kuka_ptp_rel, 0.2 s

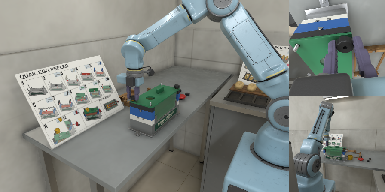R joints 5 34 29 94 -38 66 -81, 573 134 153, 0 0 -100, 100 6 0, 25. Torso joints 586. Base. Camera 109 755 474, 52 -77 -38, -83 -56 0

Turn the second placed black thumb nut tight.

PTP_REL {A1 -3.99, A2 -0.69, A3 -5.36, A4 -0.44, A5 3.95, A6 -0.70, A7 21.07}
GRIP(0.0)
